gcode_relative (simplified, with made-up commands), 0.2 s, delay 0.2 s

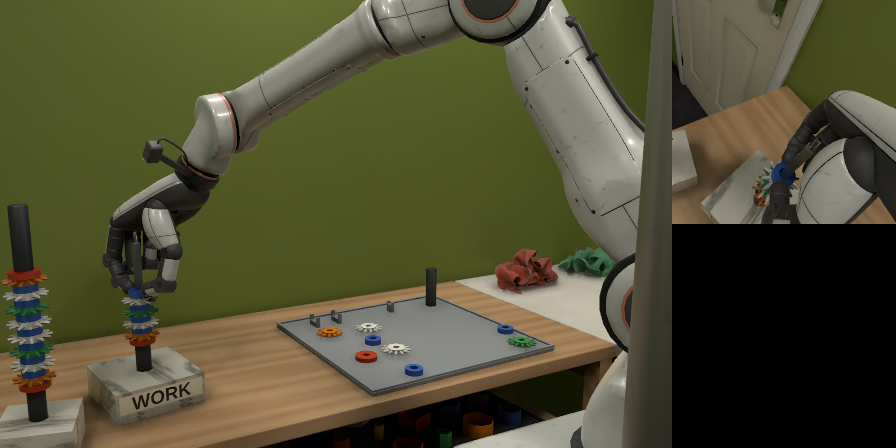R 604 443 161, -14 16 -98, 87 49 -4, 13, tips 25 41 155, 25 87 157, 9 63 94, -14 60 83, -30 58 75. Base. Camera -384 588 448, 89 -42 -19, -43 -90 -1

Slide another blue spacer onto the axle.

G91 G1 X0.1 Y0.3 Z0.5 A0.0 B0.0 C0.0 S0.0
